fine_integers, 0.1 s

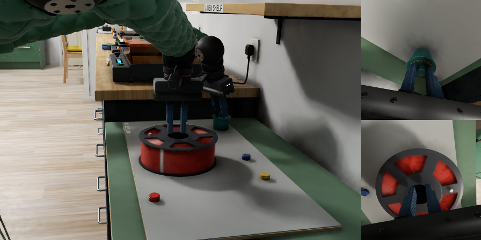R 648 -233 104, 0 0 -100, -99 14 0, 20. L 870 5 68, 28 10 -95, -34 94 0, 20. Camera 389 -1077 388, 29 91 -29, 96 -29 3
64815,-23293,10398,-20549,23702,12,2017,86970,456,6842,-4848,27957,789,2038

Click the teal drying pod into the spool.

62442,-27760,10264,-21352,22962,11,2017,85383,-463,8728,-4851,27961,808,0
